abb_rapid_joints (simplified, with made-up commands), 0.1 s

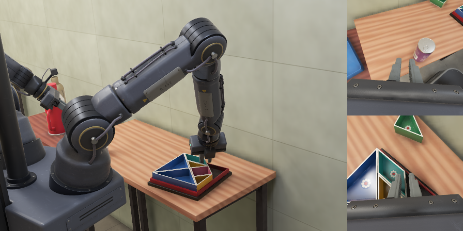R joints 30 48 12 106 41 9 68, 517 -220 726, 40 41 -82, 71 -71 0, 16. L joints 79 29 46 121 26 21 71, 421 319 838, 54 -45 -71, -64 -77 0, 16. Torso joints 454. Camera -597 -1005 1375, 73 59 -34, 61 -79 -7
T_ROB_R: MoveAbsJ [29.5,48.5,12.0,105.8,41.4,8.5,67.5], v10, fine, tool0;
T_ROB_R: g_MoveTo 15.8;
T_ROB_L: MoveAbsJ [79.1,28.8,46.2,120.6,25.7,21.0,71.1], v10, fine, tool0;
T_ROB_L: g_MoveTo 16.0;
Set_torso [453.9];

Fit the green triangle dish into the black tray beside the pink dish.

T_ROB_R: MoveAbsJ [26.2,44.5,9.2,107.1,42.0,10.7,70.2], v200, fine, tool0;
